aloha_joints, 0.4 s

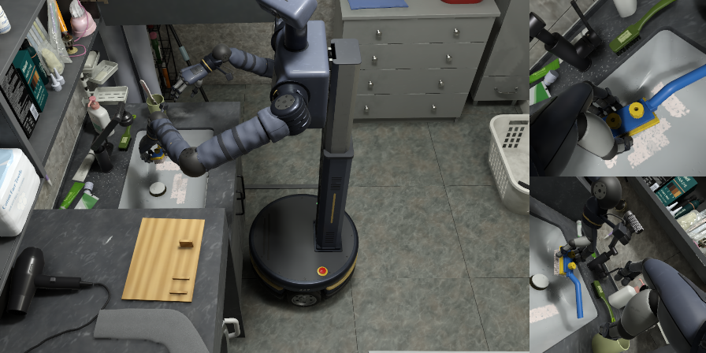R joints 1 25 -6 134 35 -63 -18, 483 -161 1018, 49 9 -87, 65 63 43, 72, tips 15 3 124, 24 90 125, 6 90 125, -10 40 66, -21 39 60. L joints 70 20 -91 79 56 -62 60, 580 26 883, -27 -5 -96, -96 13 26, 41, tips 16 -19 124, 22 -75 125, 4 -75 125, -13 -72 122, -28 -72 110. Torso joints 771. Base. Camera 88 1351 2323, 4 -64 -77, -100 -2 -3
[1.226, 0.354, -1.594, 1.375, 0.986, -1.088, 1.056, 0.43, 0.016, -0.019, 0.124, 0.022, -0.075, 0.125, 0.004, -0.075, 0.125, -0.013, -0.072, 0.122, -0.028, -0.072, 0.110, 0.016, 0.442, -0.110, 2.335, 0.607, -1.092, -0.319, 0.75, 0.015, 0.003, 0.124, 0.024, 0.090, 0.125, 0.006, 0.090, 0.125, -0.010, 0.040, 0.066, -0.021, 0.039, 0.060, 0.771, 0.000, 0.000, 0.000]

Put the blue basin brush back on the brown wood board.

[1.377, 0.545, -1.610, 1.535, 1.036, -1.234, 0.885, 0.28, 0.018, -0.054, 0.113, 0.020, -0.055, 0.121, 0.004, -0.067, 0.123, -0.013, -0.067, 0.121, -0.028, -0.072, 0.110, 0.013, 0.441, -0.111, 2.338, 0.605, -1.093, -0.318, 0.75, 0.015, 0.003, 0.124, 0.024, 0.091, 0.125, 0.006, 0.091, 0.125, -0.010, 0.040, 0.066, -0.021, 0.039, 0.060, 0.771, 0.000, 0.000, 0.000]
